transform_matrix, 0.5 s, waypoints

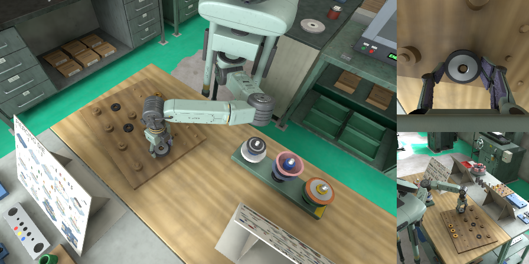R 682 -141 52, 0 0 -100, -95 31 0, 74. Base. Camera 1059 138 835, -54 -17 -82, -37 93 5
matrix: -0.307 -0.952 -0.002 0.682 -0.952 0.307 -0.003 -0.141 0.004 0.001 -1.000 0.052; gripper: 0.074
base: 0.000 0.000 0.000

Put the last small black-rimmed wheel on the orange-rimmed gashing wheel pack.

matrix: -0.307 -0.952 -0.002 0.675 -0.952 0.307 -0.003 -0.128 0.004 0.001 -1.000 0.102; gripper: 0.061
